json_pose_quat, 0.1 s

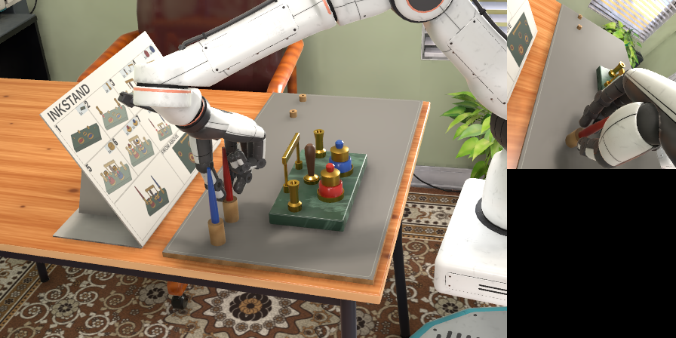R 564 204 827, 0 0 -100, -26 -97 0, 15, tips 21 48 177, 34 84 179, 9 85 178, -14 57 94, -30 55 84. Camera -6 1199 1513, 40 -77 -50, -91 -41 -8
{"arm": {"position": [0.564, 0.204, 0.827], "rotation": [0.000, -0.992, 0.130, 0.002], "gripper": 0.015, "thumb": [0.021, 0.048, 0.177], "index": [0.034, 0.084, 0.179], "middle": [0.009, 0.085, 0.178], "ring": [-0.014, 0.057, 0.094], "little": [-0.030, 0.055, 0.084]}}

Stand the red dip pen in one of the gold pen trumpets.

{"arm": {"gripper": 0.005, "thumb": [0.021, 0.053, 0.177], "index": [0.034, 0.077, 0.179], "middle": [0.009, 0.079, 0.178]}}
